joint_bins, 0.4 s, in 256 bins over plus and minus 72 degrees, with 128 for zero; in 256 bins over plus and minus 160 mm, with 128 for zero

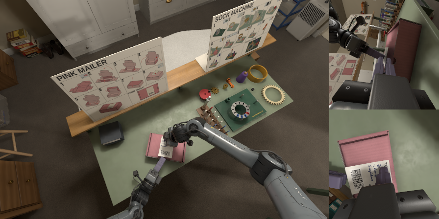R joints 31 22 -67 83 -54 -37 37, 380 -11 81, 5 31 -95, 99 -16 0, 0. L joints -11 20 -72 71 48 27 -62, 268 11 86, 85 -52 -10, -11 2 -99, 9. Torso joints 716. Base. Head 0 68. Camera 217 0 944, 37 0 -93, 0 -100 0

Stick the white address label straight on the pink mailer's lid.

127 130 129 135 124 125 133 0 120 141 122 143 137 128 127 132 128 128 128 128 128 128
